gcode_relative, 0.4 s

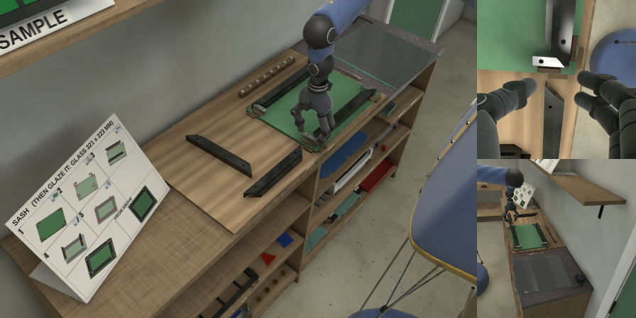R 561 -225 93, 0 0 -100, -99 17 0, 50, tips 0 -37 177, 15 36 178, -15 35 178. Base. Camera 162 823 1124, 37 -58 -73, -84 -54 0

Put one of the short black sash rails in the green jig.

G91 G1 X13.3 Y82.8 Z-0.3 A0.0 B0.0 C0.0 S50.7
